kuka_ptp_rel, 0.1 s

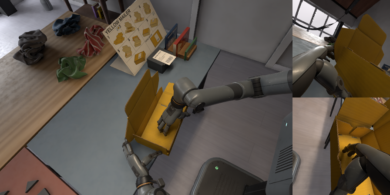R joints 23 23 -40 114 39 -92 -4, 454 -27 31, -17 -23 -96, 44 85 -28, 96, tips 19 -24 117, 30 117 116, 6 119 116, -19 114 117. L joints -12 13 2 116 80 -46 2, 519 141 81, 19 -92 -33, -96 -11 -26, 96, tips 16 28 115, 31 -124 112, 6 -118 118, -19 -117 115. Torso joints 661. Base. Camera 328 303 794, 36 -42 -83, -84 -53 -10

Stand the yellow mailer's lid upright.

L: PTP_REL {A1 -0.15, A2 -0.12, A3 -0.03, A4 0.11, A5 -0.26, A6 0.23, A7 0.14}
L: SET_thumb({thumb_x -0.2, thumb_y -0.9, thumb_z 0.9})
L: SET_ring({ring_x 0.1, ring_y -1.0, ring_z -0.7})
